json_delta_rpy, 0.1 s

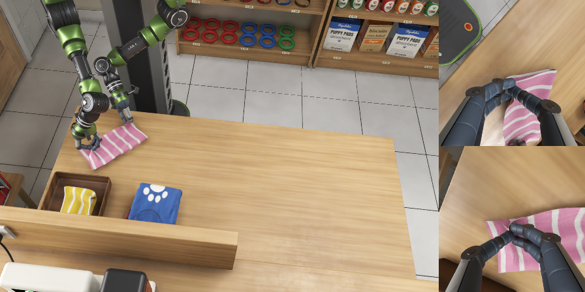R 516 -12 24, 0 -1 -100, -69 72 -1, 0, tips 0 -5 142, 12 7 144, -12 7 144. L 367 99 29, 25 24 -94, 68 65 34, 0, tips 0 2 141, 12 -3 144, -12 -5 145. Base. Camera 1303 588 1356, -55 -6 -83, -17 99 4

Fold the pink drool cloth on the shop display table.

{"right": {"position": {"x": 0.3, "y": -0.5, "z": 0.2}, "thumb": {"thumb_x": 0.0, "thumb_y": -2.7, "thumb_z": 1.9}, "index": {"index_x": 0.0, "index_y": 2.6, "index_z": 2.0}, "middle": {"middle_x": 0.0, "middle_y": 3.1, "middle_z": 2.0}}, "left": {"thumb": {"thumb_x": 0.0, "thumb_y": 1.7, "thumb_z": 0.8}, "index": {"index_x": 0.0, "index_y": -1.9, "index_z": 1.1}, "middle": {"middle_x": 0.0, "middle_y": -1.5, "middle_z": 1.1}}}
